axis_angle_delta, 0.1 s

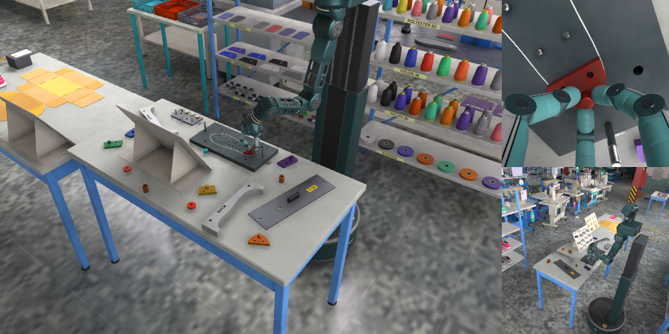R 452 -98 49, 0 -1 -100, -59 81 -1, 14, tips 0 -15 152, 14 8 152, -13 8 152. Base. Camera 1611 1010 1204, -56 -54 -62, -69 72 -1

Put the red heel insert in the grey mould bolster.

position: 0.0 0.0 1.0; gripper: 2.5; thumb: 0.0 -0.5 0.0; index: 0.5 0.3 0.0; middle: -0.5 0.3 0.0
